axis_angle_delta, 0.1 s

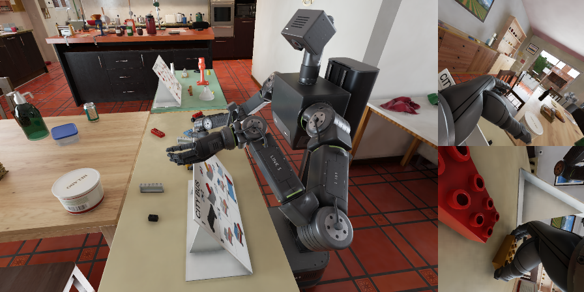R 512 -89 776, 68 22 -70, -30 95 0, 62, tips 13 1 105, 20 77 105, 5 76 106, -8 34 56, -17 33 50. L 515 233 1095, 81 -55 -23, -56 -83 1, 81, tips 13 10 103, 18 -89 104, 3 -89 105, -11 -90 102, -24 -88 86. Base. Camera 477 762 1425, -10 -83 -55, -99 13 -1

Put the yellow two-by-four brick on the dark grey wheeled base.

right position: -0.1 -0.8 1.9; rotation: -0.02 0.07 -1.00 1.0; thumb: 0.0 -0.2 0.0; index: 0.0 -0.5 0.0; middle: 0.1 0.1 0.0; ring: 0.0 0.0 0.0; little: 0.0 0.0 0.0
left position: 0.0 0.0 0.0; rotation: 1.00 -0.02 -0.03 0.1
base: 0.0 0.0 0.0
